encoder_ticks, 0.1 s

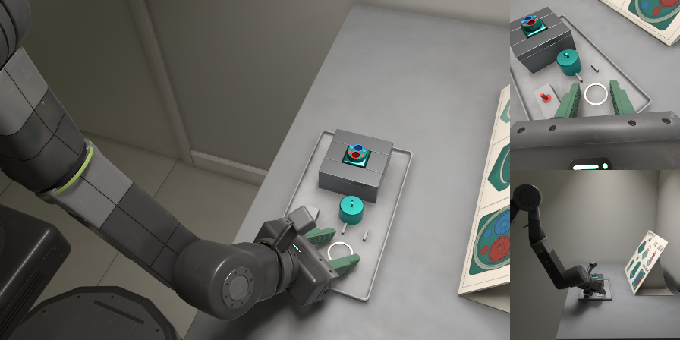R joints 81 53 100 -71 -40 -148, 272 -584 25, 69 -43 -58, -53 -85 0, 43. Torso joints 454. Camera -68 -671 671, 53 32 -79, 40 -91 -10
2965,2654,3181,1243,1590,363,43,454

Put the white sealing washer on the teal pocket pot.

2965,2661,3181,1251,1589,354,43,454
